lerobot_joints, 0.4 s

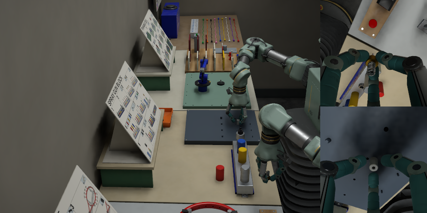R joints 103 58 -104 131 -118 100 47, 370 -256 25, 0 0 -100, -100 9 0, 27, tips 0 -21 146, 19 11 147, -18 10 146. L joints 108 70 -86 120 -122 132 59, 375 358 142, 0 0 -100, 58 82 0, 15, tips 0 13 146, 14 -8 146, -15 -8 146. Torso joints 299. Base. Camera 693 1539 1037, 2 -89 -46, -100 0 -5
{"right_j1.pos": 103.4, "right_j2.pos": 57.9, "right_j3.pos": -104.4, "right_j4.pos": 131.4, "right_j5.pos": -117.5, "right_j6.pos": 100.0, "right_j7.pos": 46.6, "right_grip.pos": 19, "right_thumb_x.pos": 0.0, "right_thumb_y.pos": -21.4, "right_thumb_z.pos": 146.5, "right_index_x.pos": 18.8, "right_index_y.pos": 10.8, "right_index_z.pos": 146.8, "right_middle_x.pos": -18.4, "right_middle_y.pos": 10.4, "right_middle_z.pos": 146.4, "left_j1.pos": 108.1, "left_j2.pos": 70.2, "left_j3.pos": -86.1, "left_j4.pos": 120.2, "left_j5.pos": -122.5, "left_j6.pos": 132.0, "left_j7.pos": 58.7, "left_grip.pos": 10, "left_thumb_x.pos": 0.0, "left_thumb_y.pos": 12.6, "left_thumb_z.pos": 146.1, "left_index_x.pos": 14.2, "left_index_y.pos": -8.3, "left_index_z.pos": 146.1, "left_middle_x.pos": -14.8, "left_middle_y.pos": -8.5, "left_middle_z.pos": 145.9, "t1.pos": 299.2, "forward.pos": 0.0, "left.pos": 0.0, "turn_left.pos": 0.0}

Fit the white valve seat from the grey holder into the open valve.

{"right_j1.pos": 103.4, "right_j2.pos": 57.9, "right_j3.pos": -104.4, "right_j4.pos": 131.4, "right_j5.pos": -117.5, "right_j6.pos": 100.0, "right_j7.pos": 46.6, "right_grip.pos": 10, "right_thumb_x.pos": 0.0, "right_thumb_y.pos": -14.0, "right_thumb_z.pos": 146.5, "right_index_x.pos": 11.9, "right_index_y.pos": 6.7, "right_index_z.pos": 146.9, "right_middle_x.pos": -12.9, "right_middle_y.pos": 7.6, "right_middle_z.pos": 146.5, "left_j1.pos": 108.1, "left_j2.pos": 70.2, "left_j3.pos": -86.1, "left_j4.pos": 120.2, "left_j5.pos": -122.5, "left_j6.pos": 132.0, "left_j7.pos": 58.7, "left_grip.pos": 0, "left_thumb_x.pos": -1.0, "left_thumb_y.pos": 5.2, "left_thumb_z.pos": 143.3, "left_index_x.pos": 3.1, "left_index_y.pos": -1.8, "left_index_z.pos": 140.1, "left_middle_x.pos": -4.5, "left_middle_y.pos": -2.9, "left_middle_z.pos": 140.9, "t1.pos": 299.2, "forward.pos": -0.2, "left.pos": 0.1, "turn_left.pos": 0.0}
